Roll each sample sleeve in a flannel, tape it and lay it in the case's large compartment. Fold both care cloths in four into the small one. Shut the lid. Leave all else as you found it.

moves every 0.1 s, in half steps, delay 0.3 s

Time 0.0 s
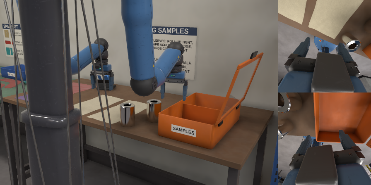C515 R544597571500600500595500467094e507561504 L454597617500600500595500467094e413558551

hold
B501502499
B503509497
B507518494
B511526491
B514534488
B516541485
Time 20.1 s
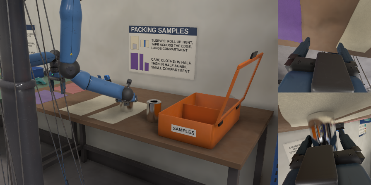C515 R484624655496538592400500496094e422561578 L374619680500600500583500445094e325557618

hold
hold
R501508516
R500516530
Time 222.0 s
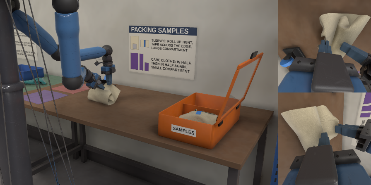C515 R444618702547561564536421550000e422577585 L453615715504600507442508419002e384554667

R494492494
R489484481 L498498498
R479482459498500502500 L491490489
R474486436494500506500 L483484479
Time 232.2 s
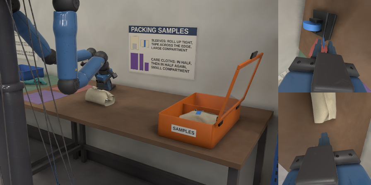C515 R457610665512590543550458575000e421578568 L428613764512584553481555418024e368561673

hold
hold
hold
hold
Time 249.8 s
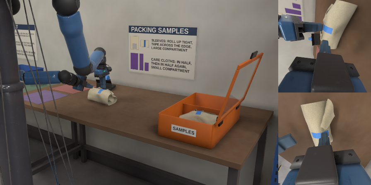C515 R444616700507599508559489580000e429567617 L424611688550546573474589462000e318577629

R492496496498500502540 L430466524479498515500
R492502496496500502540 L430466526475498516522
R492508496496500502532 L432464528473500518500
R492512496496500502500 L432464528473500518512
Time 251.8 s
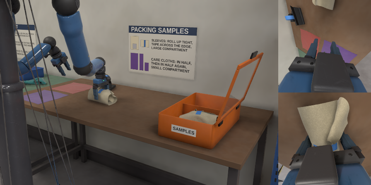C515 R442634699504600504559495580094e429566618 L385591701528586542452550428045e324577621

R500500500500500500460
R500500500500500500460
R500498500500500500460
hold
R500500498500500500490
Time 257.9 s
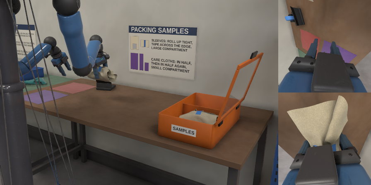C515 R443597699511598515554482582082e428567615 L386592700528586542452550428045e325577620

B498491500
R498494498 B497491500
B497490500
B497490500
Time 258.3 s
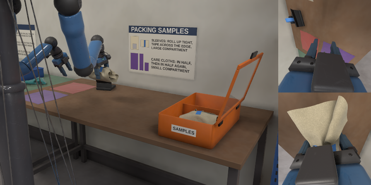C515 R445597696511598515554482582082e431567613 L389591697528586542452550428045e327577617

B498490500
B498491500
B498492500
B498493500
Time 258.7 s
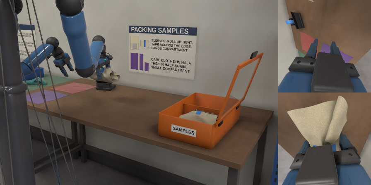C515 R448597693511598515554481582082e434567609 L392591694528586542452550428045e330577614

B498493500
B498494500
B499495500
hold
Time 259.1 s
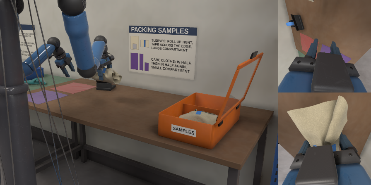C515 R451597690511598515554482582082e436567606 L394591691528586542452550428045e333577611

B499498500
hold
hold
B500498500
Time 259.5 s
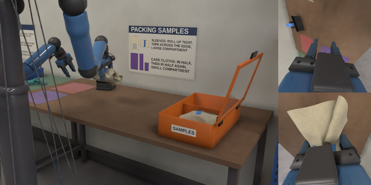C515 R452597688511598515554481582082e438567605 L396591689528586542452550428045e334577610

B499496500
B499495500
B498494500
B498493500
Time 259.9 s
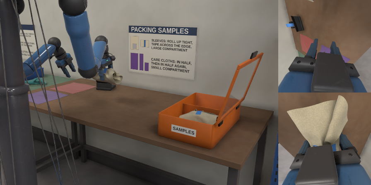C515 R452597688511598515554482582082e438567604 L396591689528586542452550428045e335577609

B498492500
B498491500
B497490500
B497490500
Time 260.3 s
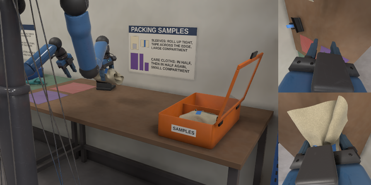C515 R454597686511598515554482582082e440567602 L398591687528586542452550428045e337577607

B497491500
B498491500
B498491500
B498491500
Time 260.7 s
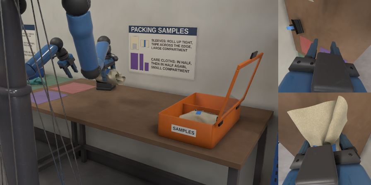C515 R457597682511598515554482582082e443567599 L401591684528586542452550428045e339577604

B497491500
B498492500
B498493500
B499495500
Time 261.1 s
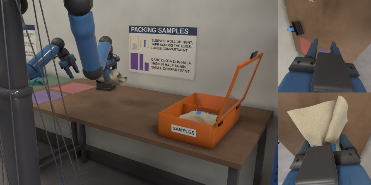C515 R460597679511598515554482582082e446567596 L403591681528586542452550428045e342577601

B499496500
R498492500 B499497500
hold
hold
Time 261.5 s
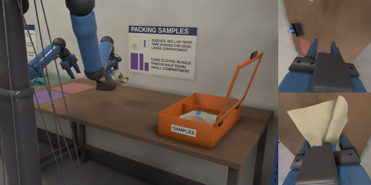C515 R462597676511598515554481582082e448567593 L406591678528586542452550428045e344577598

B500499500
B499497500
B499496500
B499495500
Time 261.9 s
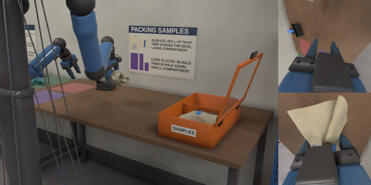C515 R463597676511598515554482582082e448567593 L406591677528586542452550428045e345577598

B498494500
B498492500
B498492500
B498491500
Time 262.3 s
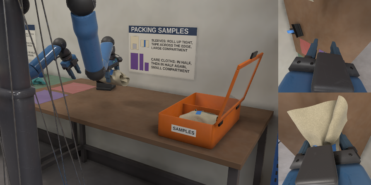C515 R464597675511598515554482582082e449567591 L407591676528586542452550428045e346577596

B497491499
B497490500
B497490500
B497490500
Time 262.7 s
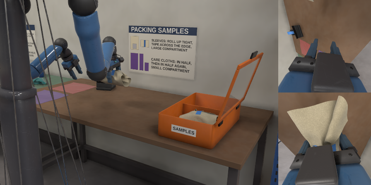C515 R466597672511598515554482582082e452567589 L410591673528586542452550428045e348577594

B498491500
B498492500
B498492500
B498492500
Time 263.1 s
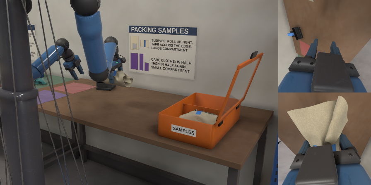C515 R469597668511598515555482582082e455567585 L413591670528586542452550428045e351577590

B498493500
B498495500
B499496500
hold
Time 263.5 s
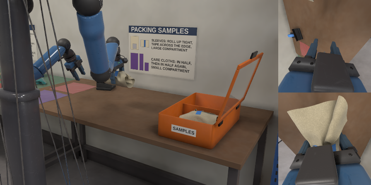C515 R472597666511598515554482582082e457567582 L415591667528586542452550428045e354577587

B500499500
hold
B499498500
B499497500
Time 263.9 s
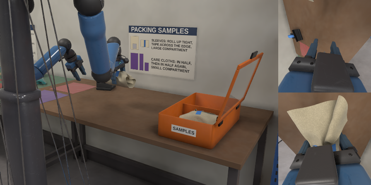C515 R473597664511598515555481582082e459567581 L417591665528586542452550428045e355577586

B499496500
B499495500
B498493500
B498492500
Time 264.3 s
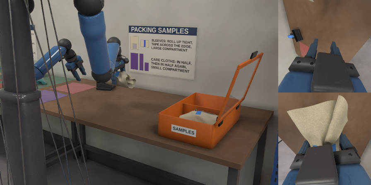C515 R473597664511598515554482582082e459567580 L417592665528586542452550428045e356577585

B498492500
B498491500
B497491500
B497491500
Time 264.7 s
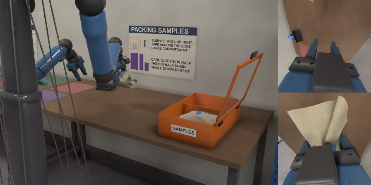C515 R476597662511598515554482582082e461567578 L419591663528586542452550428045e358577583

B497490500
B497490500
B498491500
B498491500
